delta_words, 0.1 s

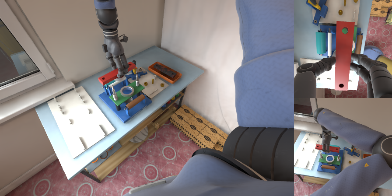R -154 427 559, -1 100 -1, 69 0 -72, 38, tips 0 -30 176, 15 30 178, -15 30 178. Base. Camera 715, 0 76 65, 100 0 0

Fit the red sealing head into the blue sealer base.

R right 28 down 10 tipaway 0 close 15t500529488i500476492m500478493 B500500500
